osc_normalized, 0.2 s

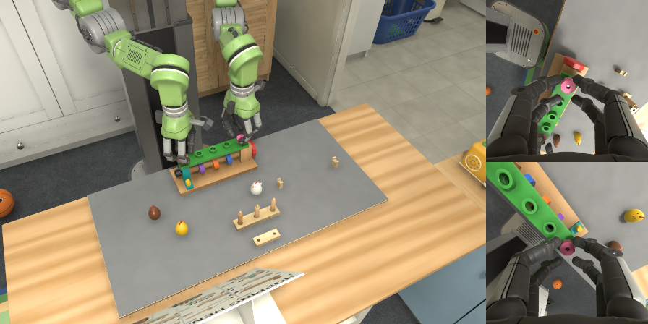R 449 -88 125, 0 0 -100, 79 -61 0, 16, tips 19 -16 147, 18 16 146, -18 16 146, -18 -16 146. L 446 86 127, 0 0 -100, 92 39 0, 17, tips 19 16 147, 18 -16 146, -18 -16 146, -18 16 147. Base. Camera 1131 -249 869, -59 30 -75, 43 90 2

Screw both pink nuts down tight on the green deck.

[-0.002, 0.001, 0.003, 0.001, -0.001, 0.631, 0.74, 0.000, 0.000, 0.000, 0.000, 0.000, 0.000, 0.000, 0.000, 0.000, 0.000, 0.000, 0.000, 0.003, 0.000, 0.003, 0.007, 0.001, 0.629, 0.74, 0.000, 0.000, 0.000, 0.000, 0.000, 0.000, 0.000, 0.000, 0.000, 0.000, 0.000, 0.000, 0.000, 0.000, 0.000]
